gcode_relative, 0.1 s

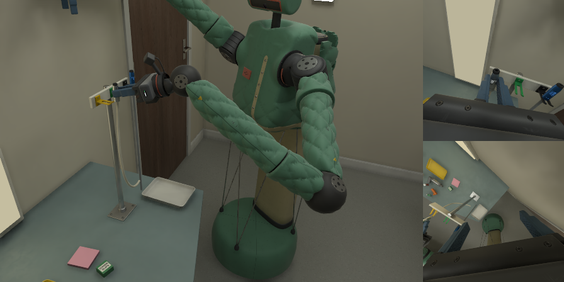R 841 -206 743, 0 0 -100, 0 -100 0, 110. L 820 151 560, 70 -67 -26, -69 -73 0, 16. Camera 1103 1029 920, -50 -70 -50, -83 56 4

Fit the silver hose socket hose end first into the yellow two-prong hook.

T1 G91 G1 X0.0 Y-0.1 Z0.0
T2 G91 G1 X4.1 Y-5.2 Z-0.2 A0.0 B0.0 C0.0 S0.0
